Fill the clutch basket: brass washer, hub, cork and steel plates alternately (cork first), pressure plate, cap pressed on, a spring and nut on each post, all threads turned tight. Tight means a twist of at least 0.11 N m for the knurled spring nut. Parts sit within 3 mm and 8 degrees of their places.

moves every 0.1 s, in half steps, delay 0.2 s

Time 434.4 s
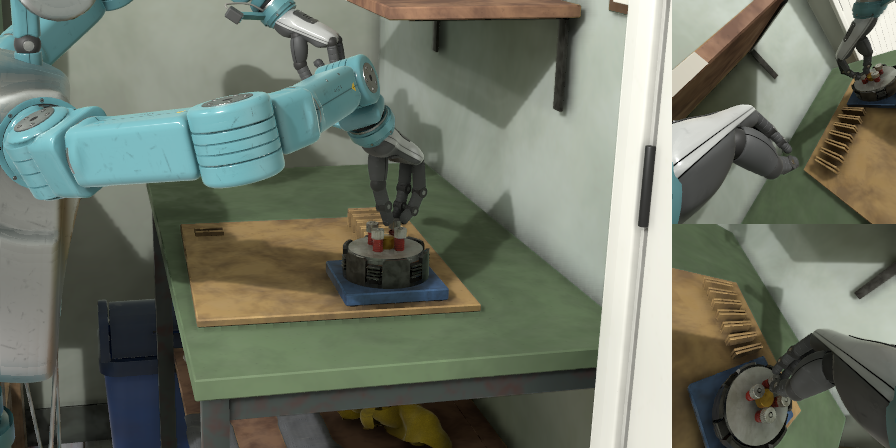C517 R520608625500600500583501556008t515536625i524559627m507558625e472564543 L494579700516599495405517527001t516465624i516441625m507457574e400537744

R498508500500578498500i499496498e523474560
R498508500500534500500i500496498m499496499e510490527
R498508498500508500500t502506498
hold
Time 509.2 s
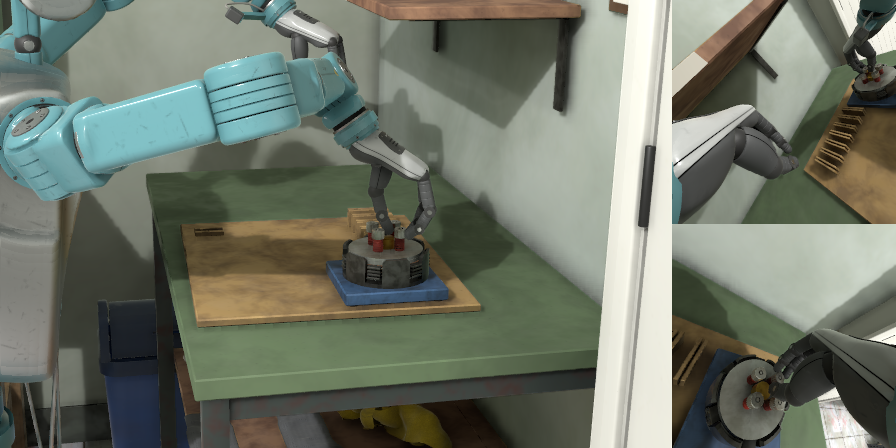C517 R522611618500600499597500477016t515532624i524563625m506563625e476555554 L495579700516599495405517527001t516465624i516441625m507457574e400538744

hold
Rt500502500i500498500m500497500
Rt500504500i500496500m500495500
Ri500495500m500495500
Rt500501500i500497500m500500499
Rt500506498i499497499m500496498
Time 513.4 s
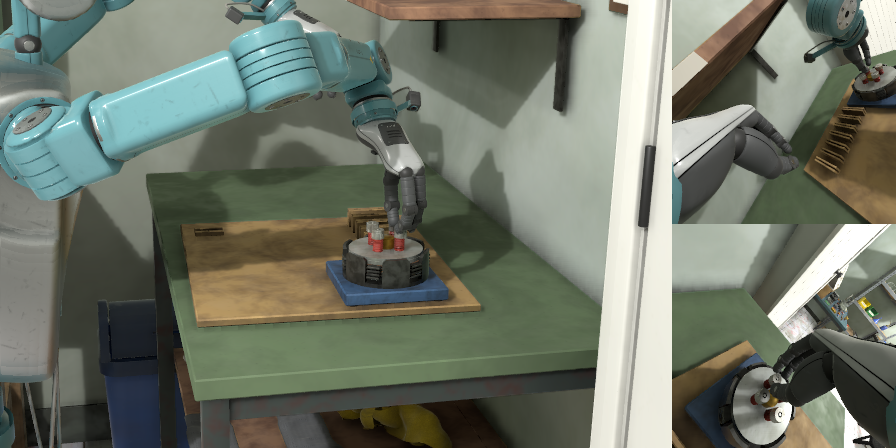C517 R522609619500600501540501408015t513532624i524561625m506563625e481549576 L495579700516599495405517527001t516465624i516441625m507457574e400538744

R500500500500416500500
R500500500500416500500t501499500
R500504498500436500500
R500512498500468500500
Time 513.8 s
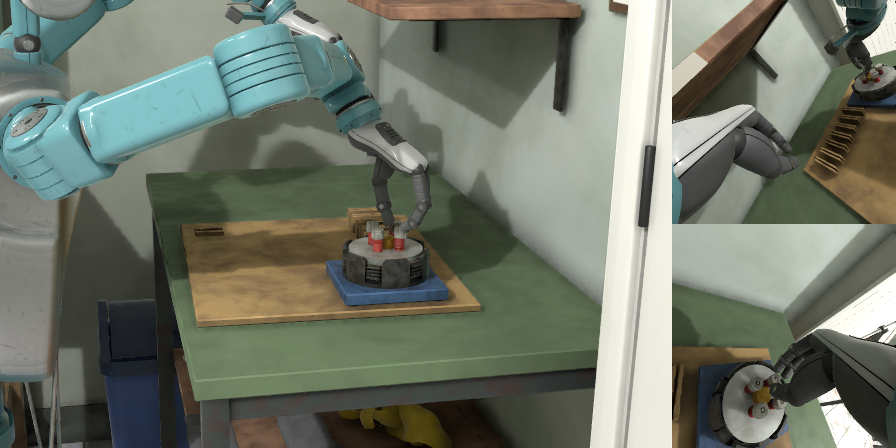C517 R522608618499600500586500449016t514532624i523562625m506563625e477549562 L495579700516599495405517527001t516465624i516441625m507457574e400538744

R500516500
R500514502
R502510500
hold
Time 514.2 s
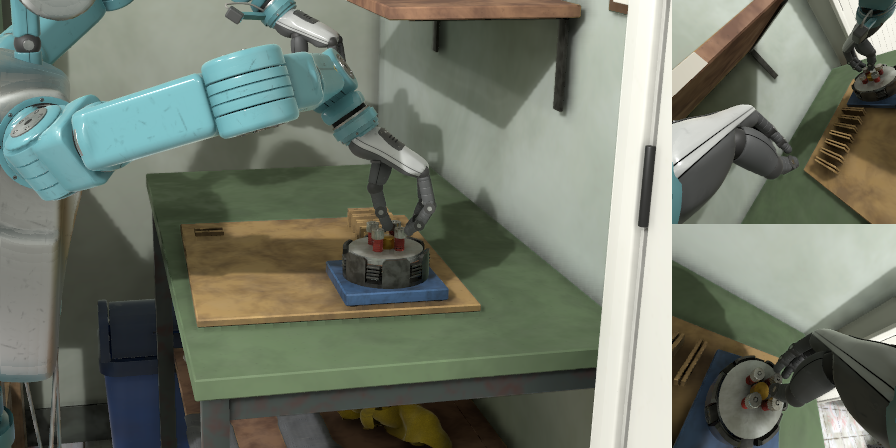C517 R522610618500600499597500477016t515531624i523562625m506563625e476553554 L494579700516599495405517527001t516465624i516441625m507457574e400538744

hold
hold
Rt500503500i500496500m500495500
hold
Ri500496500m500495500
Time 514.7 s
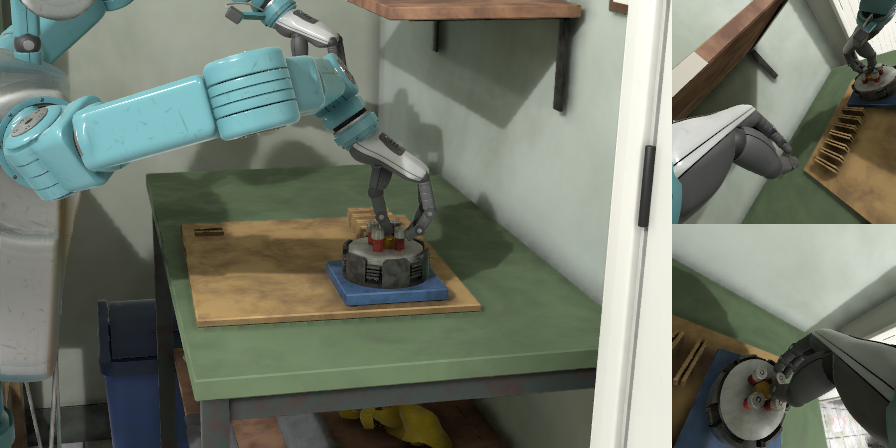C517 R522611618500600500597500476016t515531624i523562625m506563625e476553554 L494579700516599495405517527001t516465624i516441625m507457574e400538744

Rt500503501i500499500m500501500
Rt501503499i500498499m500497498
Rt501511496i499494498m500493497
Rt502517494i498491497m499490496
Rt501513496i499493498m499492497
hold
Rm500493497
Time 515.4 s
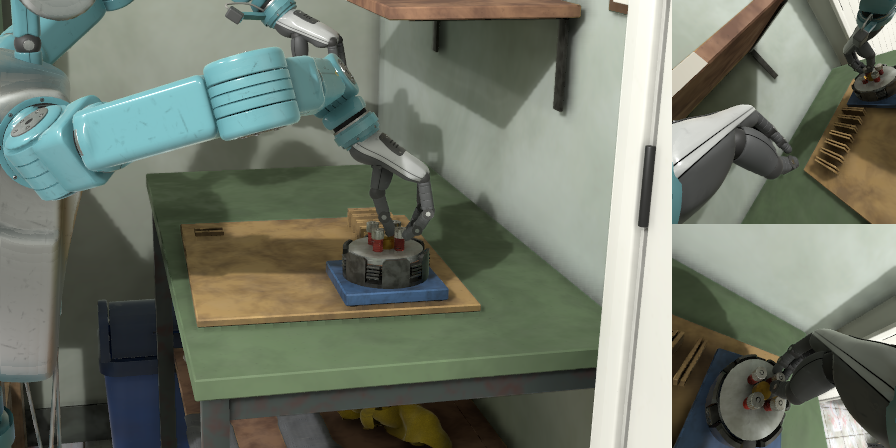C517 R522611618500600500597500476008t515535624i523558625m506559625e476554554 L495579700516599495405517527001t516465624i516441625m507457574e400538744

R500500500500514500500
R500500502500540500500
R500500502500556500500
R500500502500562500500
R500500502500564500500t504515495i498493498m500492497e515490559
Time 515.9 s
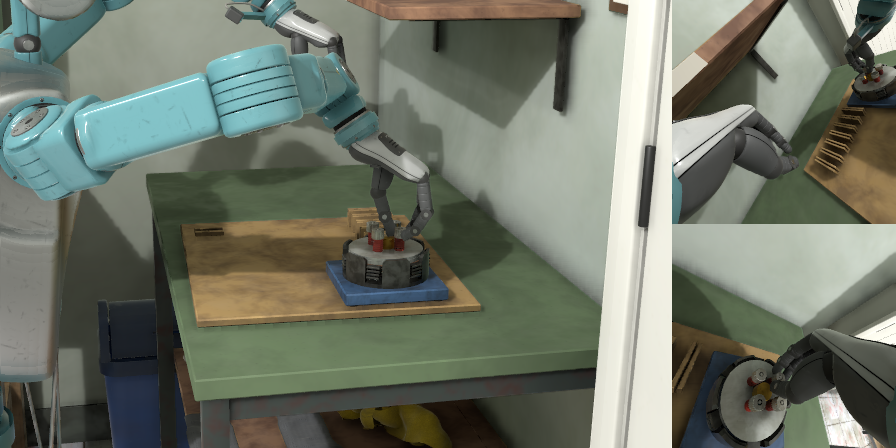C517 R522611618499600500593500463008t514535624i524557625m506558625e477553558 L494579700516599495405517527001t516465624i516441625m507457574e400538744

R500500502500564500500t505513496i498495498m500492497
R500500502500562500500t506513495i498494497m500491496
R500500502498562500500t507516494i498493497m499489495e510502553
R500500502498548500500t507518493i498492497m499488495
